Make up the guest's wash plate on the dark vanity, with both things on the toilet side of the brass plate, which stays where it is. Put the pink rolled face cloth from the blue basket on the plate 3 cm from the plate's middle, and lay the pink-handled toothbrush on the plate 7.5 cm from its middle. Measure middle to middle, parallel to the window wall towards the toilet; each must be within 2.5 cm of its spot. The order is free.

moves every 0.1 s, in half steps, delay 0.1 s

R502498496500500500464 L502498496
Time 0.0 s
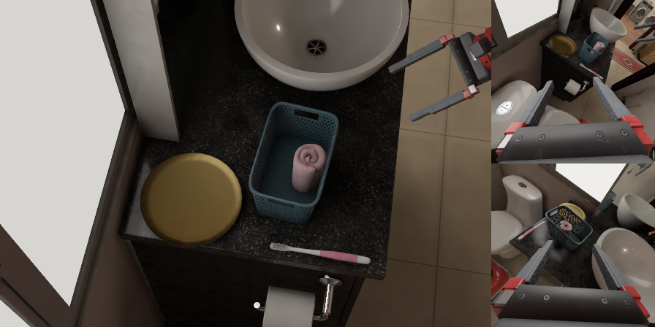C565 R564774416419557486468477592080e634741378 L492770292500557582586459529080e536735213

R497508488498502499500
R488520474496508500500
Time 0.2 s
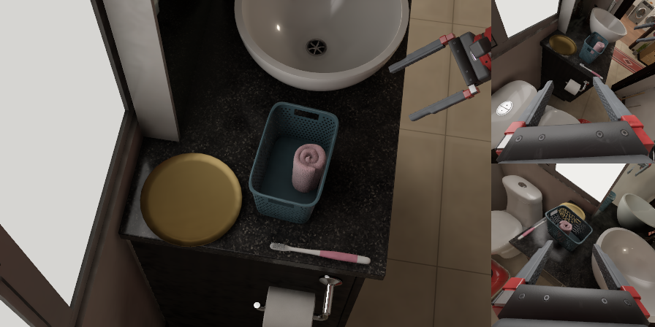C565 R564774416419557486468477592080e634741378 L492770292500557582586459529080e536735213

R477542456493514501500
R464562436491522500500
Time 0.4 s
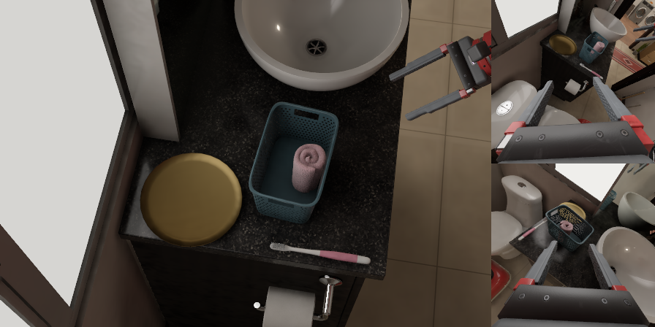C565 R563776414419557487470478593056e634742377 L492770292500557582586459529080e536735213

R457578422488526501500
R452588411487530500500
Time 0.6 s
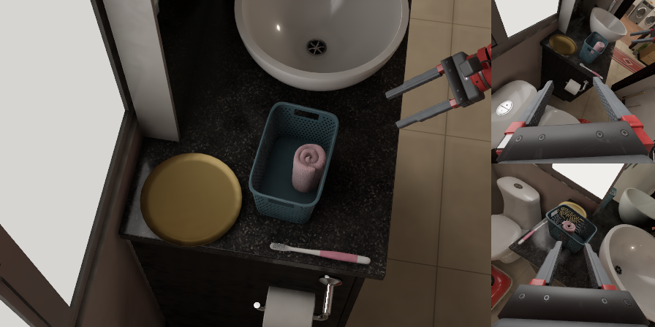C565 R560781409419557490475481595044e634747372 L492770292500557582586459529080e536735213

R451590408487532500500
R451592408487532500500
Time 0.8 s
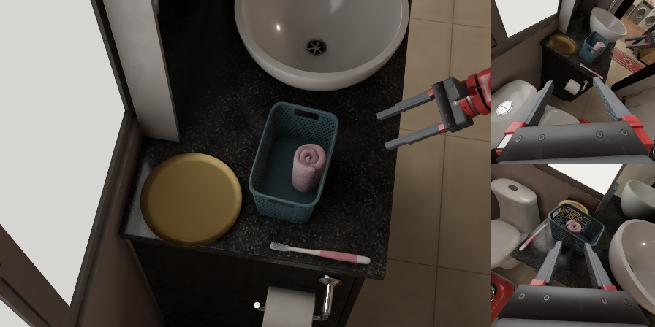C565 R556788403418557495483484597044e633753364 L492770292500557582586459529080e536735213

R451592408487532500500
R451592408486532502500
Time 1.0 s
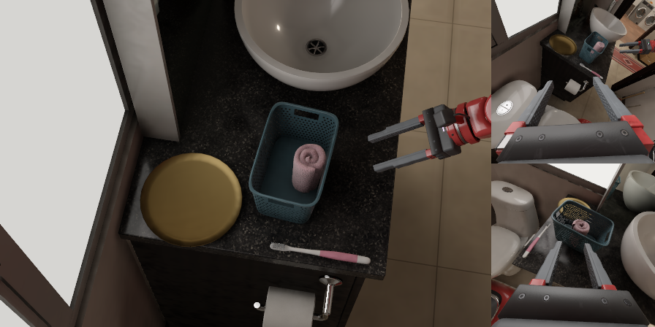C565 R552795396418557500491488599044e632759354 L492770291500557582586459529080e536735213

R452594406486532502500
R452592406488530501500
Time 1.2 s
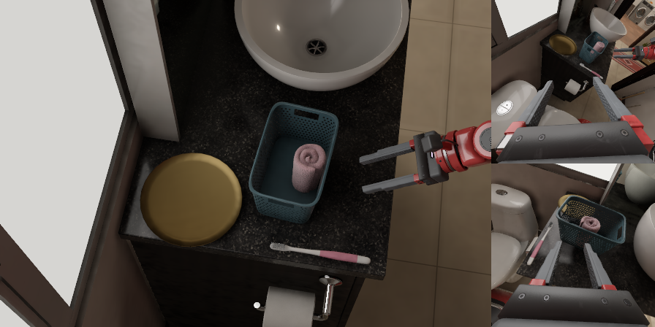C565 R548803389418557504500492600044e631763345 L492770291500557582586459529080e536735213

R453590407489528499500
R458590407491524500500
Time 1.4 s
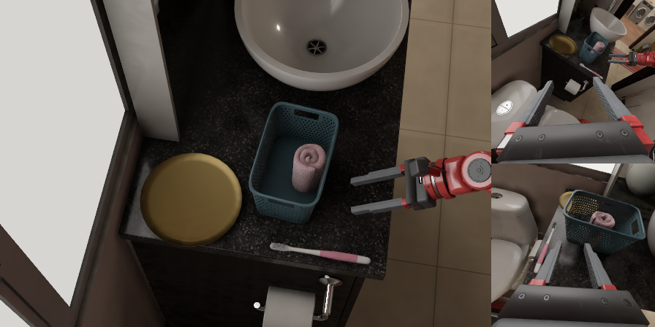C565 R544810382418557509508495600044e629767337 L492770291500557582586459529080e536735213

R461580415493518501500
R468570423495514502500
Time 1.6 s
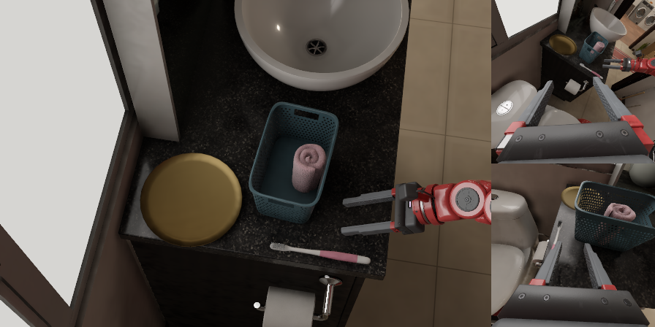C565 R540817375419557513514498599044e627771329 L492770291500557582586459529080e536735213

R474552439
R481538451
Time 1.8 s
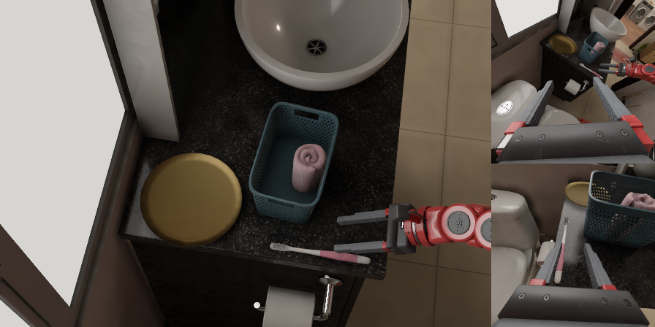C565 R538823369419557515518500598044e625773322 L492770291500557582586459529080e536735213

R490524469
R496514480500502500500
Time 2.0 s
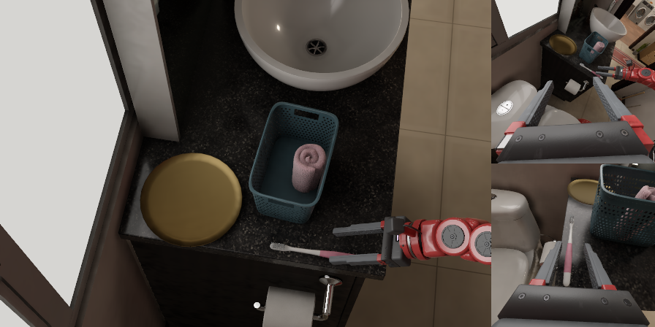C565 R536826365419557516519500598044e623775319 L492770291500557582586459529080e536735213

hold
hold
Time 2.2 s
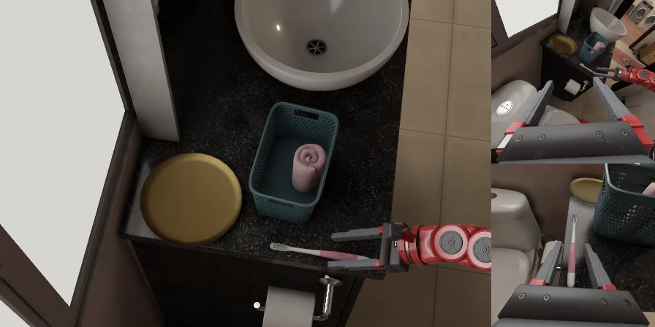C565 R535827364419557516519500598044e623775317 L492770291500557582586459529080e536735213

R501498498
hold
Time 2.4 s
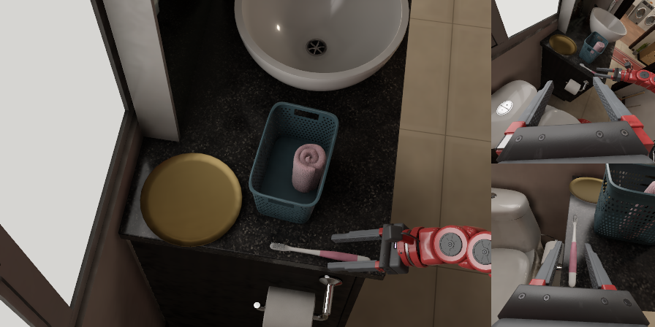C565 R535827364419557516520500598044e623775316 L492770291500557582586459529080e536735213

R500498500500500500490
R502506501
R504518502498498499500
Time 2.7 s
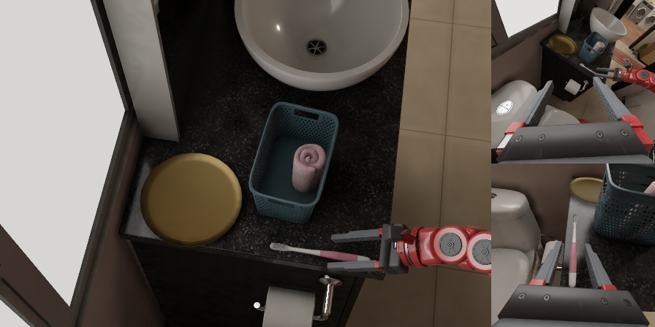C565 R535827364419557516520500598039e623775316 L492770291500557582586459529080e536735213

R504524502
R504522502
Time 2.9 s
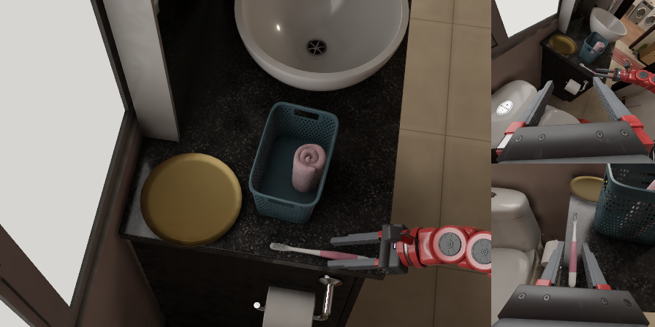C565 R535829364419557516519500598034e623776317 L492770291500557582586459529080e536735213

R502514501
hold
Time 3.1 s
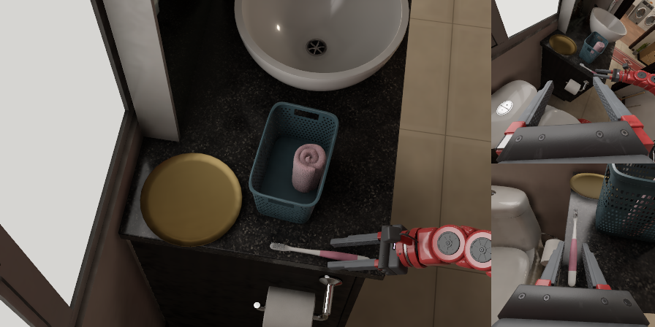C565 R536831364420557515519501598034e622776318 L492770291500557582586459529080e536735213

hold
R502498501500500500466
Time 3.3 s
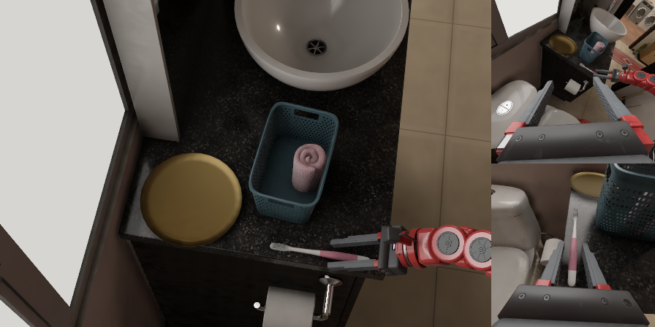C565 R536832364420557515519501598034e622776318 L492770291500557582586459529080e536735213

hold
hold
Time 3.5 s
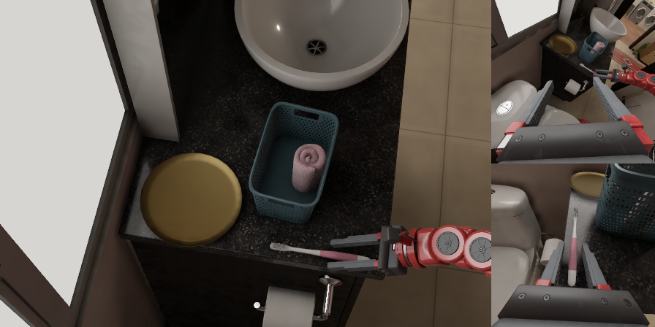C565 R536832364420558515519501598034e622776318 L492770291500557582586459529080e536735213

hold
hold
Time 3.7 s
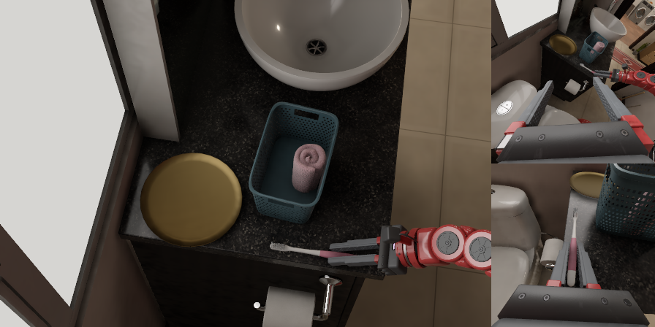C565 R536832364420558515519501598014e622776318 L492770291500557582586459529080e536735213

hold
R501498498
Re505500504
hold
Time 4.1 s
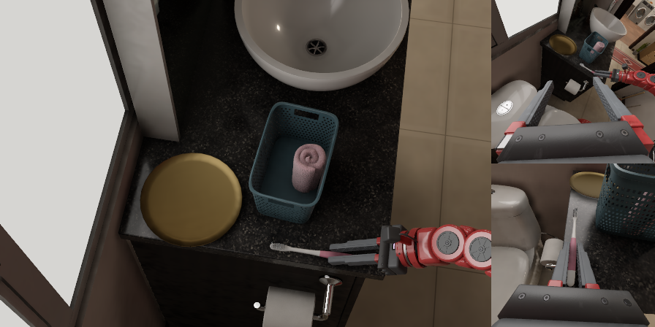C565 R536832364420558515519501598014e622776318 L492770291500557582586459529080e536735213

hold
hold
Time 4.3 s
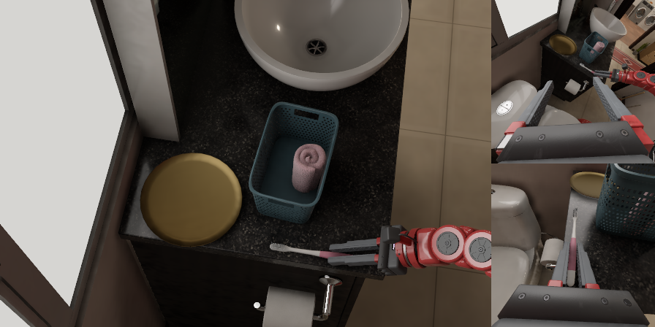C565 R536832364420558515519501598014e622776318 L492770291500557582586459529080e536735213

hold
hold
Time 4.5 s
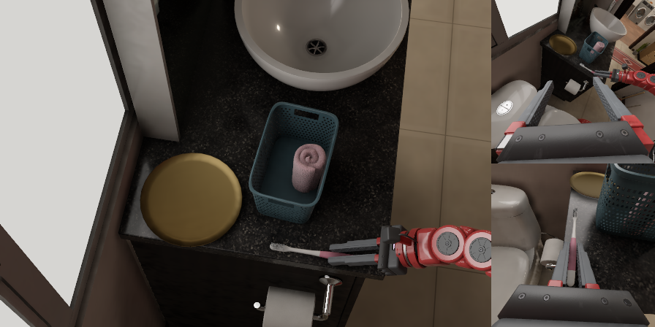C565 R536832364420558515519501598014e623776319 L492770291500557582586459529080e536735213

hold
hold
R503496499
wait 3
R493476497500502500500
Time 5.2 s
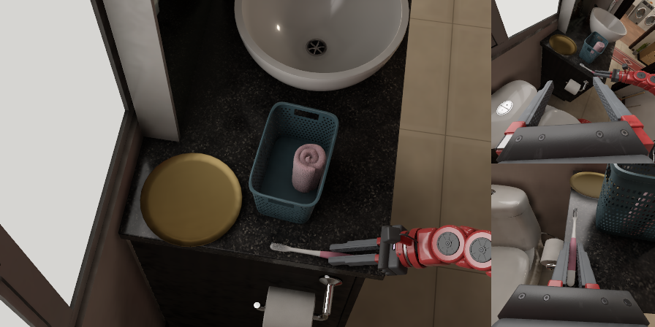C565 R536831364420558515519501598014e623776319 L492770291500557582586459529080e536735213

R478456494503504499500
R448434493503508499500
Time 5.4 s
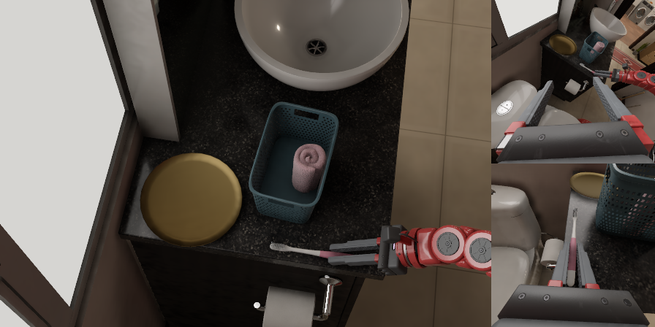C565 R535830364420558515519501598014e623776318 L492770291500557582586459529080e536735213

R421426493503512499500
R394432498500516500500
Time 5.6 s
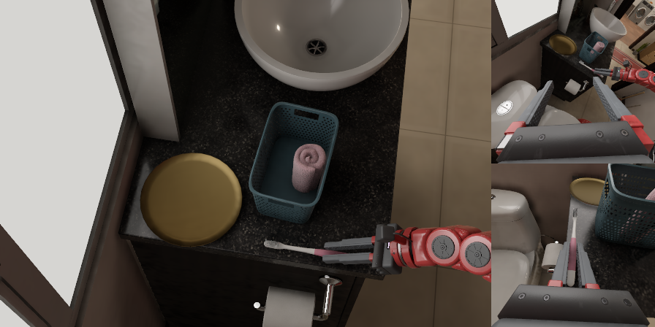C565 R531825363421558517521500598013e621775317 L492770291500557582586459529080e536735213

R376440505500518500500 L502498501
R368458508499518497500
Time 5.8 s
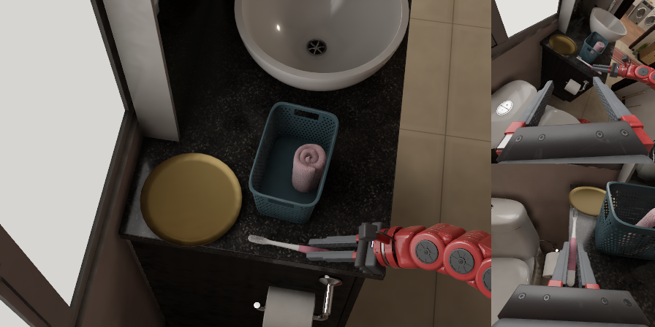C565 R523820363421558521525499597013e614774314 L492770291500557582586459529080e536735213

R360468511501516498500
R357482516504514497500e362466512
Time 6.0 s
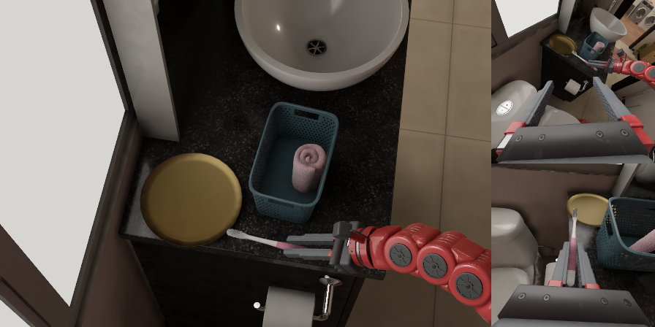C565 R512817364423559525530500595013e603772312 L492770292500557582586459529080e536735213

R357494521505510498500
R362510525507506499500
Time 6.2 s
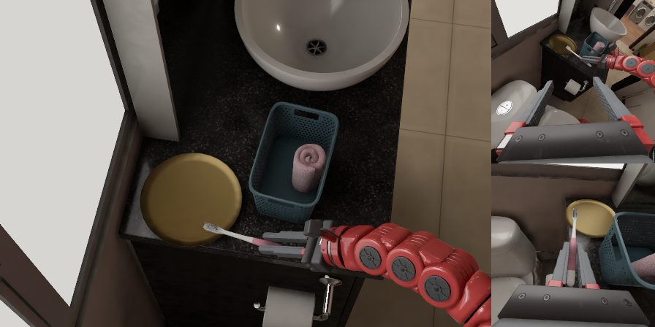C565 R501816366424559528534499594013e592770312 L492770292500557582586459529080e536735213

R368524530510504498500
R386534530510500498500
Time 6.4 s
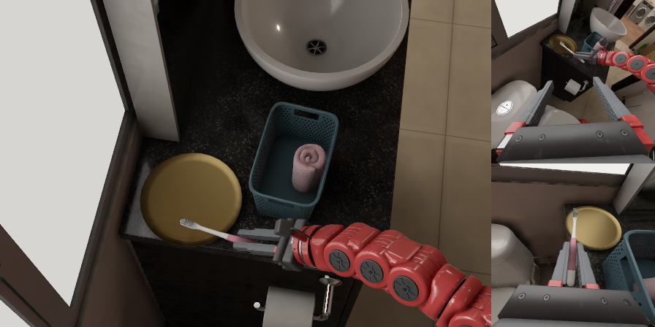C565 R490818367425559530536497593013e583767316 L492770292500557582586459529080e536735213

R404540530510498498500e407468589
R431536525507498499500e427476578
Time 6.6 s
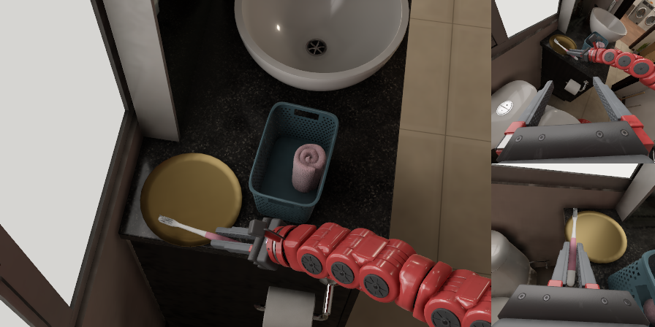C565 R480821370426558533536494593013e574765321 L492770292500557582586459529080e536735213

R454534518504498500500e439480557
R470524521e441476540
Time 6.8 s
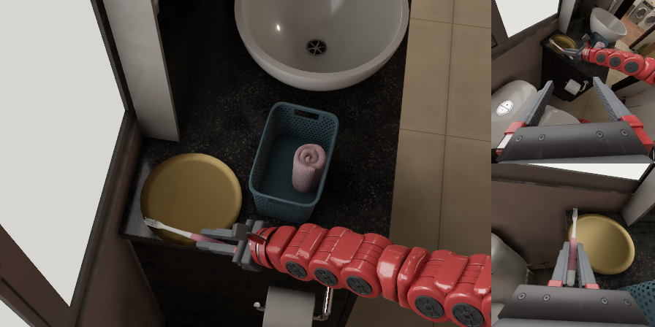C565 R475824371425558533535492593013e568763327 L492770292500557582586459529080e536735213

R480518519502502501500e439464535 L501496498
R487510523e441454536
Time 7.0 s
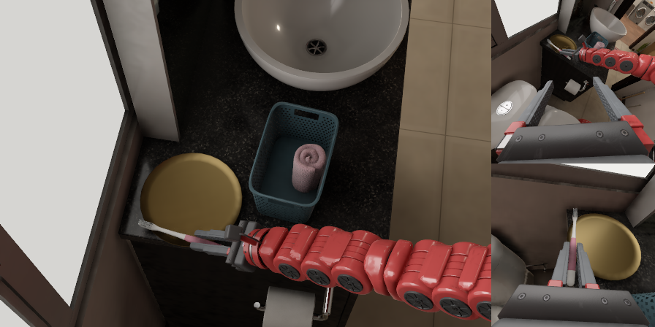C565 R472827371425558532534492594013e564762331 L492770292500557582586459529080e536735213

Re450458530
L503498499
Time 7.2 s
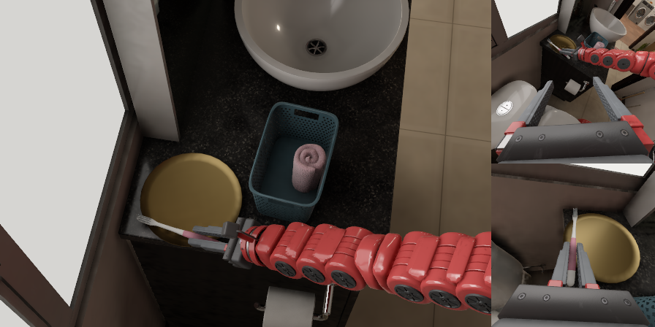C565 R471828374425557534536491593013e560759333 L492770292500557582586459529080e536735213

R503500499
hold
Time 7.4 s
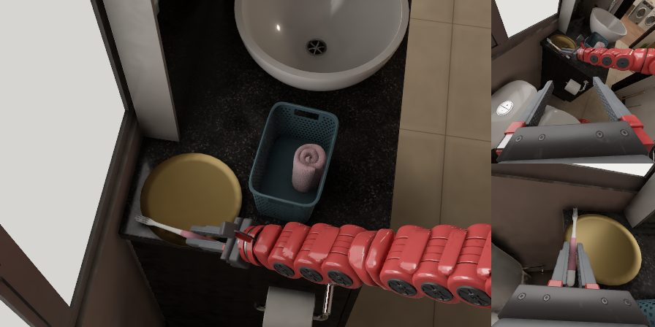C565 R470828374425557534535491593013e557757335 L492770292500557582586459529080e536735213

R504496500
L503498499
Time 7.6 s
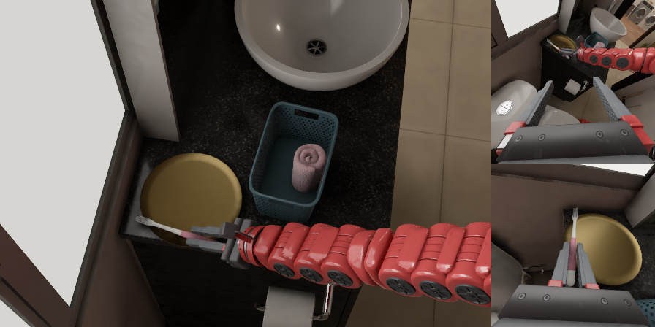C565 R470828374425557534535491593013e557756335 L492770292500557582586459529080e536735213

R502494501500500500511
hold
hold
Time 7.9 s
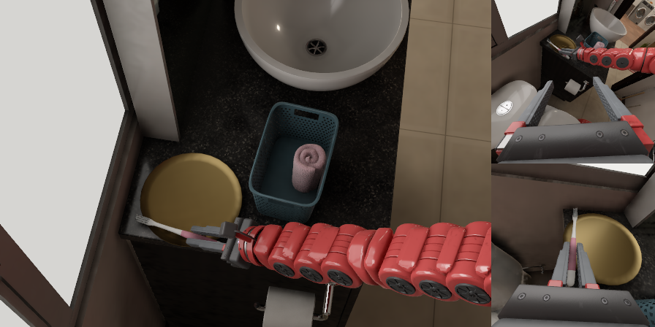C565 R470828374425557534535491593013e557756335 L492770292500557582586459529080e536735213

hold
R505496498500502500500
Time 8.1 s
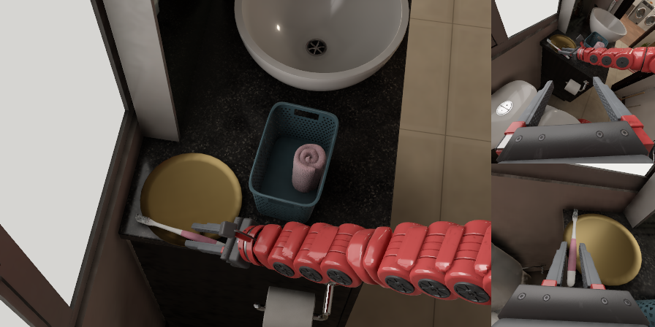C565 R470828374425557534535491593024e556756336 L492770292500557582586459529080e536735213

R507488499
R509474491500500500500
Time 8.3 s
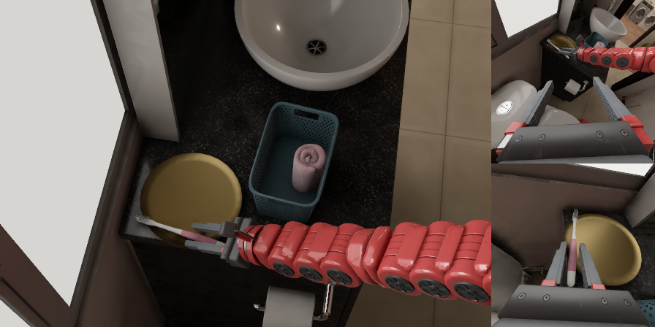C565 R470828374425557534536491593024e557756336 L492770292500557582586459529080e536735213

R510464485
R514456485
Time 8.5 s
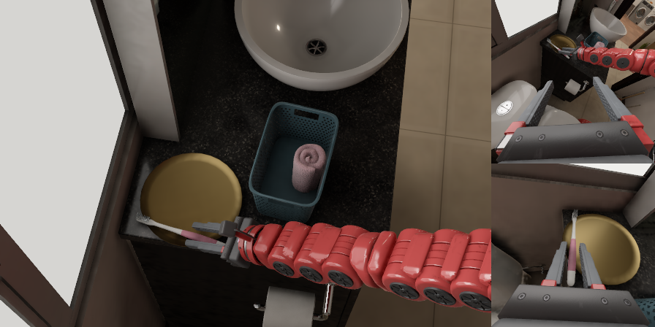C565 R471827374426557534536492593024e559759333 L492770292500557582586459529080e536735213

R519436487499498502500e545520471
R525418490497500505500e545512462
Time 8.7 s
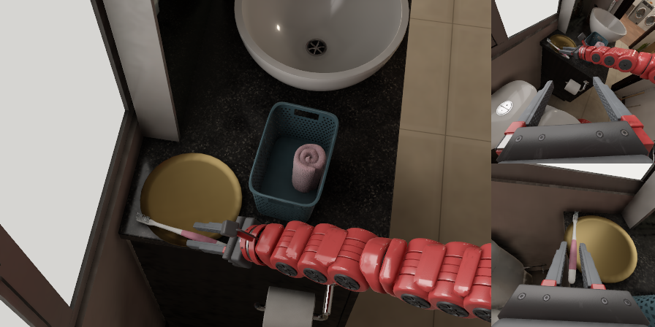C565 R472824373426558534536491593024e563761331 L492770292500557582586459529080e536735213

R537398493495500506500e544502450
R548376505493500510500e542492445
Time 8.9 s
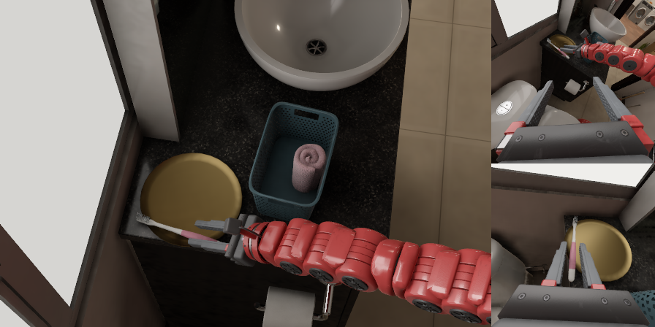C565 R473820371425558533535492593024e568763329 L492770292500557582586459529080e536735213

R565356526492500512540 L503496499
R585372545493498510540
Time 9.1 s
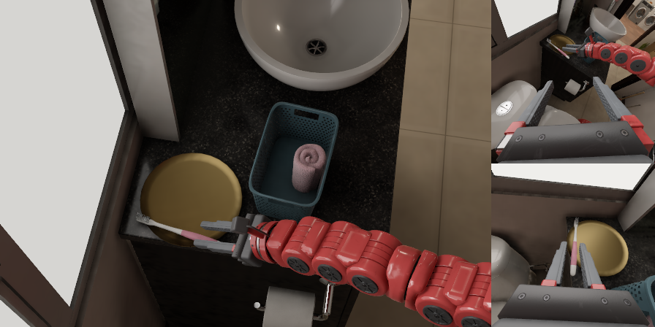C565 R476813370425558531535494594024e571763324 L492770292500557582586459529080e536735213

R599402558494494508540 L503498499
R610434570496492505540 L502498501
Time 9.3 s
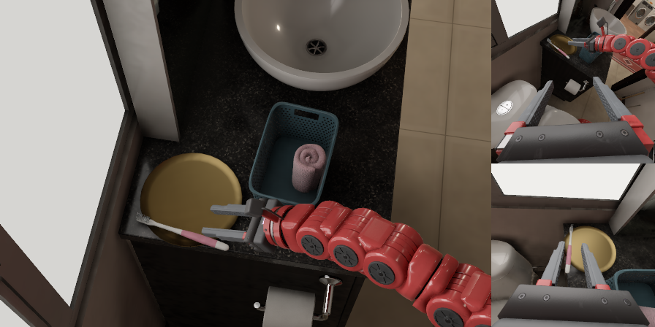C565 R482801373423556531535497594040e575762322 L492770291500557582586459529080e536735213

R613456583497490501500
R616474586
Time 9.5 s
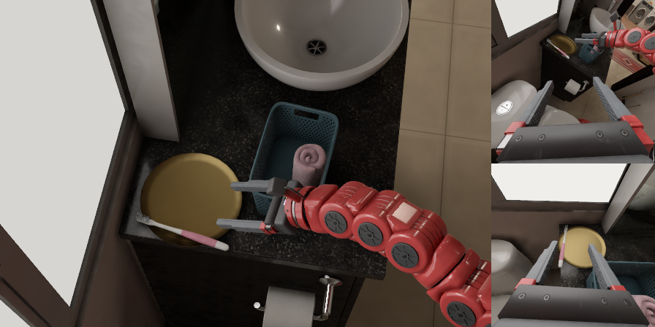C565 R490796378422555529534499594069e581762325 L492770291500557582586459529080e536735213

R619486590499492497500
R618500587
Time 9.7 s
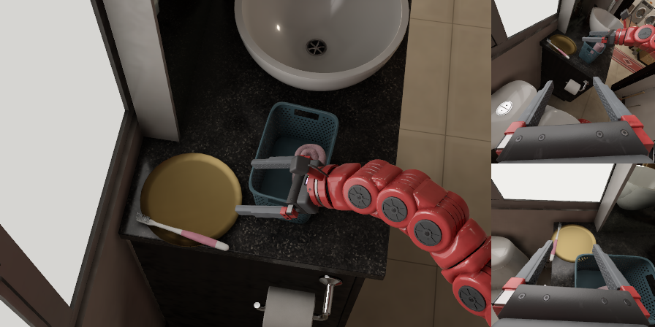C565 R499793385421556526531499595080e587762330 L492770292500557582586459529080e536735213

R613514578497496496500 L503498499
R601524566498498495500
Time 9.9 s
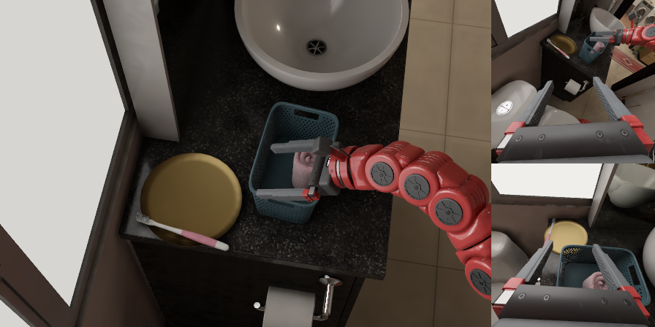C565 R508793391421556525530499596080e592763336 L492770291500557582586459529080e536735213

R584528551
R563526535
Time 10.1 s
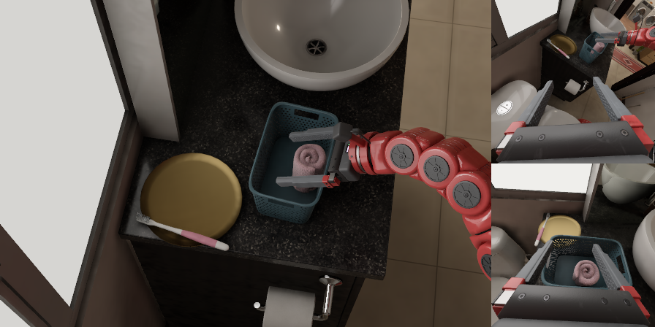C565 R516794397421557524529500596080e598763340 L492770292500557582586459529080e536735213

R543520521499500497500
R523510511
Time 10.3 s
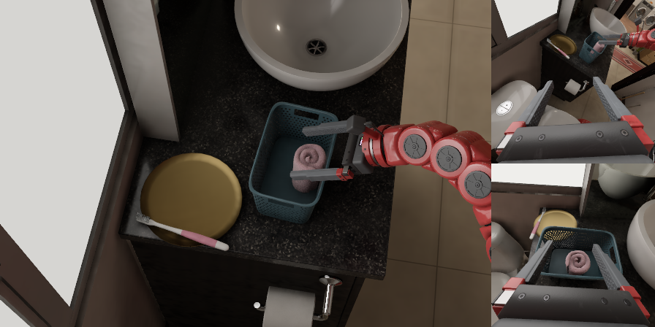C565 R522797401422558524529500596080e601764342 L492770292500557582586459529080e536735213

hold
hold
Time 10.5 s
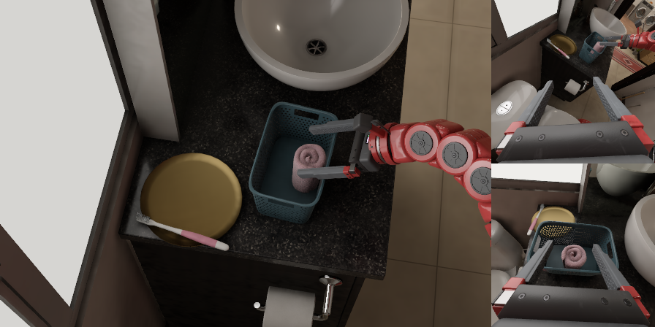C565 R524798402422559523529500596080e603764343 L492770292500557582586459529080e536735213

R503498499
hold
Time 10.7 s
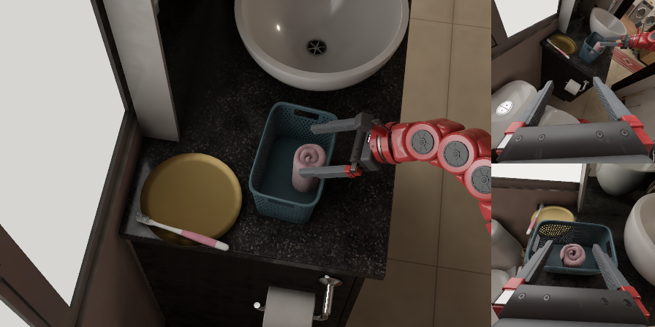C565 R525799402423559523529500596080e603764343 L492770292500557582586459529080e536735213

hold
R498512499
R493528501
R489544504
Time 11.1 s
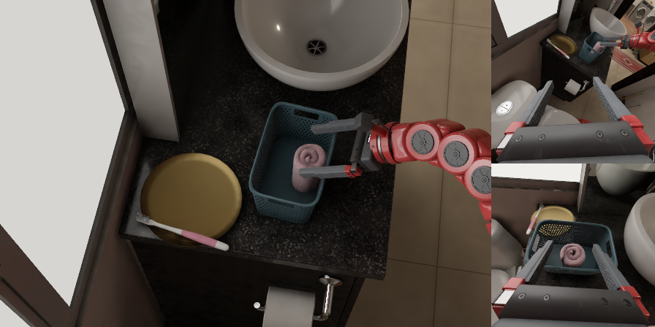C565 R525799402423559523529500596080e603764343 L492770292500557582586459529080e536735213

R488552503
R489548504
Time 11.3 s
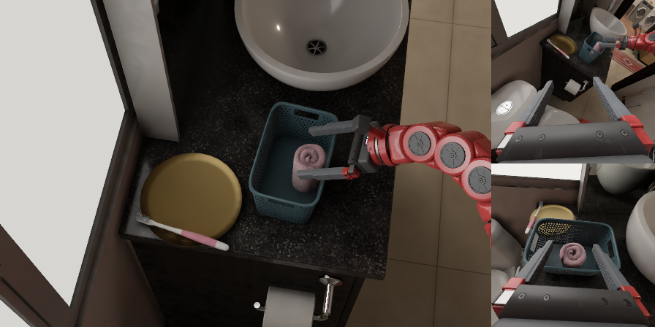C565 R524802402422559523529500596080e602765344 L492770292500557582586459529080e536735213

R492534503
R496522500
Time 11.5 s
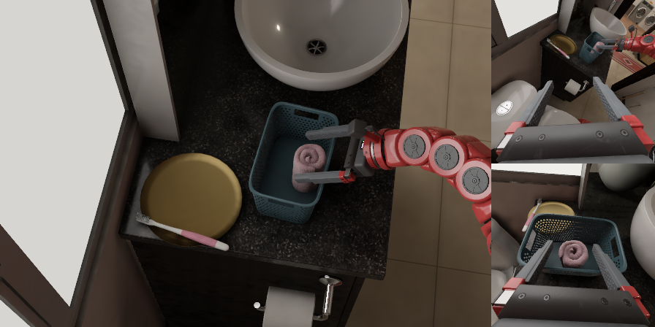C565 R522806403422559523529500596080e602766344 L492770292500557582586459529080e536735213

hold
hold
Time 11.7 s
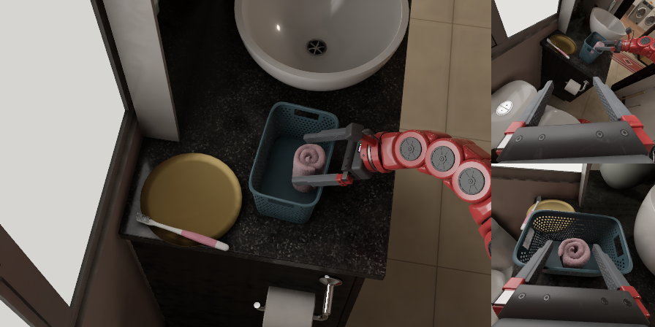C565 R522809403422559523528500596080e601766344 L492770292500557582586459529080e536735213

R502498501500500500460
R502498501500500500460
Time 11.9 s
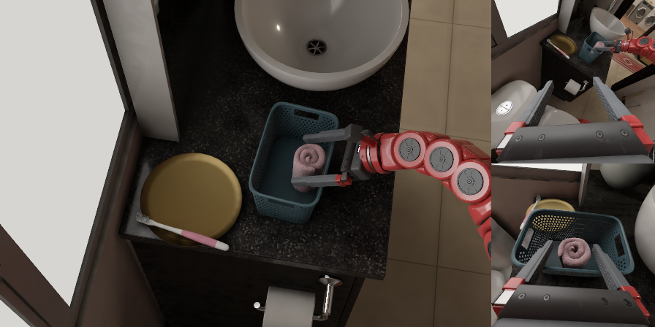C565 R522810403422559523529500596080e601766344 L492770292500557582586459529080e536735213

R502498501500500500460
R503496499500500500472
